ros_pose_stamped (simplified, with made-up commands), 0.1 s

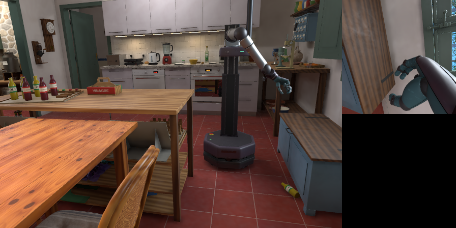R 399 414 813, 50 25 -82, -46 89 0, 42, tips 15 18 124, 24 75 125, 6 75 125, -10 40 66, -21 39 59. Base. Camera 2375 -27 1190, -93 -23 -27, -23 97 -4
pose: {position: {x: 0.3990, y: 0.4142, z: 0.8135}, orientation: {x: -0.225, y: 0.928, z: 0.067, w: 0.288}}
gripper: {position: 0.0420}
thumb: {thumb_x: 0.0150, thumb_y: 0.0184, thumb_z: 0.1240}
index: {index_x: 0.0241, index_y: 0.0753, index_z: 0.1252}
middle: {middle_x: 0.0065, middle_y: 0.0754, middle_z: 0.1254}
ring: {ring_x: -0.0099, ring_y: 0.0401, ring_z: 0.0660}
little: {little_x: -0.0211, little_y: 0.0391, little_z: 0.0593}
base: {forward: 0.0000, left: 0.0000, turn_left: 0.000}

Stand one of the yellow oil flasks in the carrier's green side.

pose: {position: {x: 0.3988, y: 0.4139, z: 0.7808}, orientation: {x: -0.224, y: 0.929, z: 0.067, w: 0.288}}
base: {forward: 0.0000, left: -0.0001, turn_left: 0.000}
